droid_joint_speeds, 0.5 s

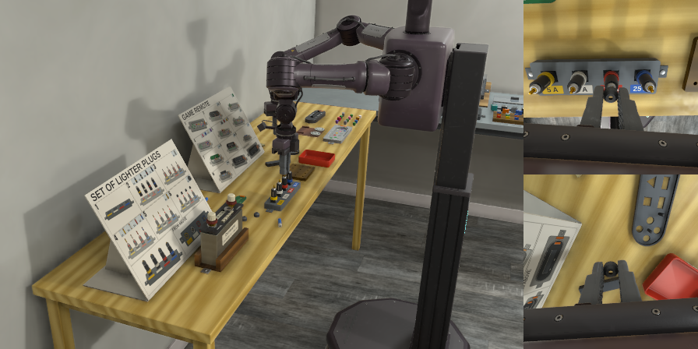R joints 97 31 -125 68 -63 17 4, 586 -267 906, 0 -1 -100, -81 -58 0, 17. L joints 92 22 -113 99 -68 -2 160, 439 68 894, 0 0 -100, -10 -99 0, 17. Torso joints 784. Base. Camera -160 1788 1661, 34 -85 -40, -93 -37 1

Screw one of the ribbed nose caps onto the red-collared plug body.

[0.00, 0.00, 0.00, 0.00, 0.00, 0.00, 0.00, 0.88, -0.06, -0.02, -0.01, -0.05, 0.02, -0.03, 0.18, 0.89, 0.001, 0.000, 0.000, 0.000]
